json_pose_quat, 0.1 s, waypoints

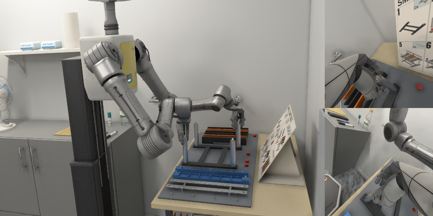R 331 115 144, 0 0 -100, -15 99 0, 31, tips 15 26 133, 25 73 135, 6 75 135, -11 70 131. L 609 349 143, 0 0 -100, -59 -81 0, 32, tips 14 -25 134, 26 -73 135, 7 -74 135, -11 -69 131. Base. Camera 578 -1435 687, -21 95 -23, 98 20 -6
{"right": {"position": [0.331, 0.115, 0.144], "rotation": [0.001, 0.074, -0.997, -0.002], "gripper": 0.031, "thumb": [0.015, 0.026, 0.133], "index": [0.025, 0.073, 0.135], "middle": [0.006, 0.075, 0.135], "ring": [-0.011, 0.070, 0.131]}, "left": {"position": [0.609, 0.349, 0.143], "rotation": [0.000, 0.950, -0.312, 0.001], "gripper": 0.032, "thumb": [0.014, -0.025, 0.134], "index": [0.026, -0.073, 0.135], "middle": [0.007, -0.074, 0.135], "ring": [-0.011, -0.069, 0.131]}, "base": [0.000, 0.000, 0.000]}

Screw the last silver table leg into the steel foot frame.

{"right": {"position": [0.312, 0.106, 0.144], "rotation": [0.001, 0.074, -0.997, 0.000], "gripper": 0.036, "thumb": [0.014, 0.023, 0.134], "index": [0.025, 0.076, 0.136], "middle": [0.007, 0.076, 0.135], "ring": [-0.011, 0.078, 0.131]}, "left": {"position": [0.599, 0.349, 0.143], "rotation": [0.000, 0.949, -0.315, 0.002], "gripper": 0.038, "thumb": [0.014, -0.024, 0.134], "index": [0.025, -0.077, 0.135], "middle": [0.007, -0.077, 0.135], "ring": [-0.011, -0.077, 0.131]}, "base": [0.000, 0.000, -0.001]}
